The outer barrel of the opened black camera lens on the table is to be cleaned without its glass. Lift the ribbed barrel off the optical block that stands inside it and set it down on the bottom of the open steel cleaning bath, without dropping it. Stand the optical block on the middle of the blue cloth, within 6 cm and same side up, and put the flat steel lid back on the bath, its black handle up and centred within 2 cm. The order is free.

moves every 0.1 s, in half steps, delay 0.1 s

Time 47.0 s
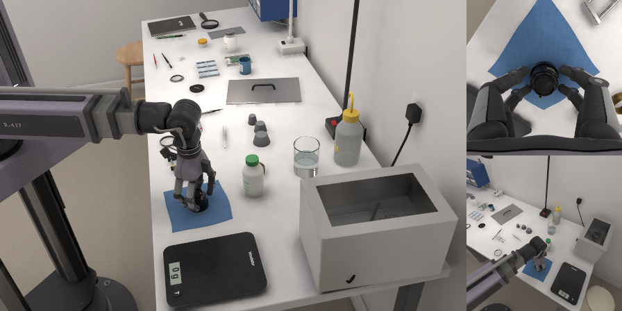C538 R461703471500600500547500588047t518469646i518532646m482532646r482469646e436641475

R500496500
R500482500e497482500
R500466500e497466500
R500454500e497458500
R500452500e497456500
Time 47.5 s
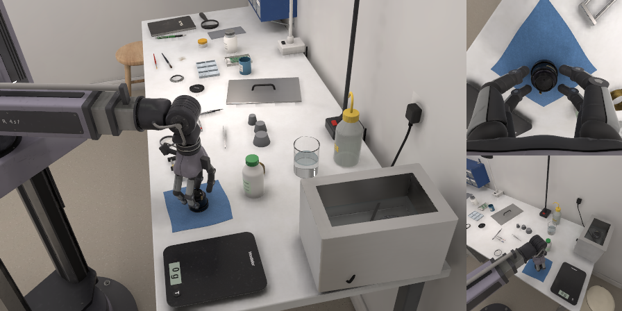C538 R461699471500600500547500588047t518469647i518532646m482532646r482469646e436637475

R500460500e497460500
R500476500e497476500
hold
hold
hold
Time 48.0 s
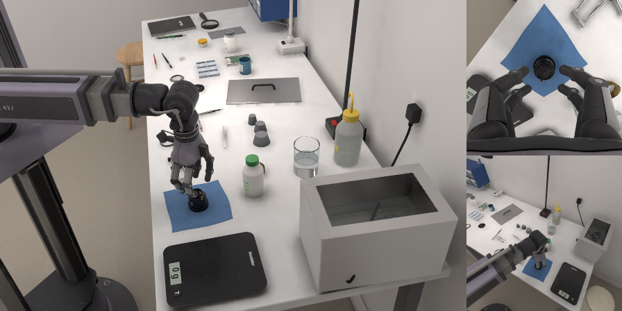C538 R461690471500600500547500588047t518469647i518532646m482532646r482469646e436629475

hold
R505500518500498500500t500503500i500498500m500498500r500502500
R514500541500496500500t500505500i500496500m500496500r500505500
R525500570500494500500t500505500
R533500589500492500500i500496500m500496500r500505500
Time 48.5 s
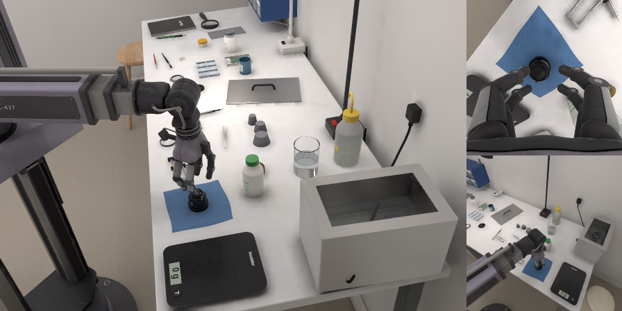C538 R462691475500600500546500589043t518472647i518530646m482530646r482470646e438629478

R537500601502490499500i500500501m500500501r500501500
R537500601502492499500t500505499i500494499m500494499r500506499
R537500601500492500500t500501500i500498500m500499500r500501500
R538500603500490500500t500503499i500495499m500495499r500505499
R536500600502490499500t500498501i500500501m500500501r500498501
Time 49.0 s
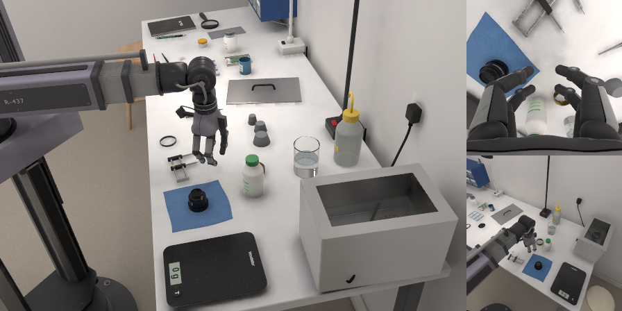C538 R472691502500600499539501592032t518477646i518525646m482525646r482477646e447629501

R537500601503490500500
R536500600503492500500
R537500601502492499500t500499500r500499500
R536500600500490500500
R537500601500490500500
